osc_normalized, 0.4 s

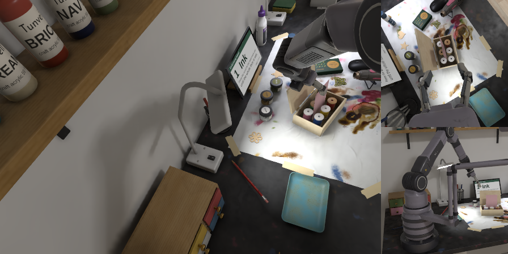R 516 -139 208, 18 -48 -86, -89 -45 7, 57. Camera 140 203 736, 61 0 -79, -31 -92 -23

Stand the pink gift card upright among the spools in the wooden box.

[-0.001, 0.005, 0.011, 0.000, 0.000, 0.000, -0.25]
